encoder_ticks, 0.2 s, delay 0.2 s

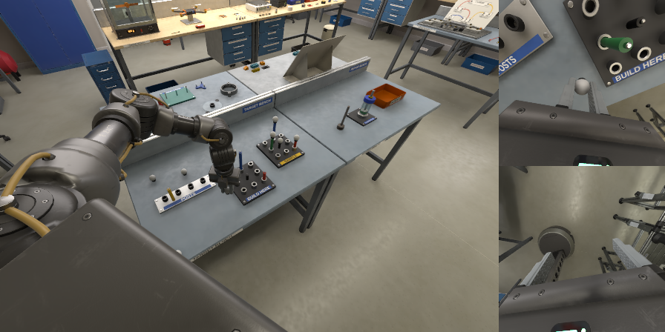R joints -24 120 15 119 -65 18 133, 390 -498 374, 0 0 -100, 0 -100 0, 110. L joints 72 46 -105 88 -60 -12 -28, 489 374 71, 1 0 -100, 37 -93 1, 24. Torso joints 934. Base. Head 32 49. Camera 117 41 777, 56 35 -75, 52 -85 0
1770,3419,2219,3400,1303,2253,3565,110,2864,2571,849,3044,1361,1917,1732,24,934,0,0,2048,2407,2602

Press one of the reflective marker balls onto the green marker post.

1770,3419,2219,3400,1303,2253,3565,110,2971,2519,868,2964,1260,2009,1803,0,934,0,0,2048,2406,2602
